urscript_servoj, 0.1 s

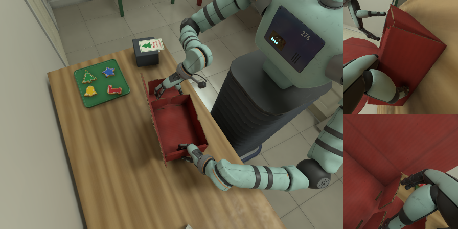R joints 40 31 -44 118 61 -132 119, 453 -118 91, 1 0 -100, 97 -25 1, 81, tips 13 -11 103, 18 89 104, 3 90 105. L joints 30 31 -24 88 97 -69 -62, 509 118 24, 40 -23 -89, 7 97 -22, 5, tips 12 -36 102, 18 -52 105, 3 -56 105. Torso joints 295. Base. Camera 680 285 759, -25 -41 -87, -89 44 5
servoj([0.7016, 0.5394, -0.7636, 2.0567, 1.0722, -2.3037, 2.0847]) # right
rq_move(0) # right
set_thumb([0.013, -0.011, 0.103]) # right
set_index([0.018, 0.089, 0.104]) # right
set_middle([0.003, 0.090, 0.105]) # right
servoj([0.5160, 0.5496, -0.4206, 1.5338, 1.6996, -1.1965, -1.0774]) # left
rq_move(239) # left
set_thumb([0.012, -0.036, 0.102]) # left
set_index([0.018, -0.052, 0.105]) # left
set_middle([0.003, -0.056, 0.105]) # left
set_torso([0.295])
set_base([0.000, 0.000, 0.0000])

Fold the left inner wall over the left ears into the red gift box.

servoj([0.6951, 0.5435, -0.7779, 2.0436, 1.0411, -2.2640, 2.0677]) # right
set_thumb([0.013, -0.010, 0.103]) # right
set_index([0.017, 0.089, 0.104]) # right
set_middle([0.003, 0.089, 0.105]) # right
servoj([0.5122, 0.5439, -0.4174, 1.5242, 1.7002, -1.1910, -1.0974]) # left
rq_move(255) # left
set_thumb([0.014, -0.045, 0.098]) # left
set_index([0.017, -0.045, 0.102]) # left
set_middle([0.003, -0.052, 0.104]) # left
